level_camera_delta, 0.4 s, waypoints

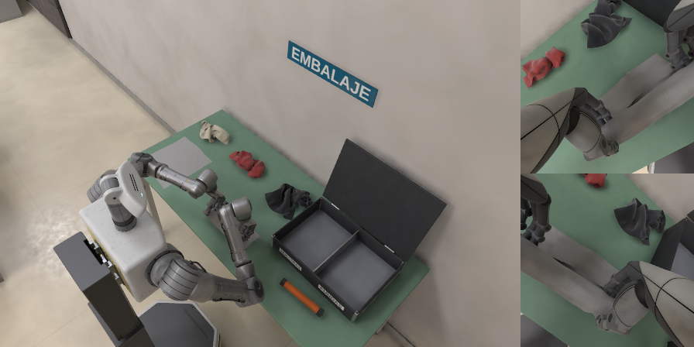R -63 1517 964, -34 87 -35, 61 49 62, 33, tips 14 23 135, 25 71 136, 7 73 137, -12 65 131. L -199 1517 1100, -34 87 -35, -61 -49 -62, 32, tips 14 -24 135, 25 -72 136, 6 -73 135, -11 -64 131. Base. Camera 1603, 2 75 67, 100 -2 0

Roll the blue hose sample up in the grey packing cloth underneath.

R501496501500500500486t503527493i498486496m499490497r500499500 L501495501499500500485t503473492i498515495m500509497r500500500 B500500500
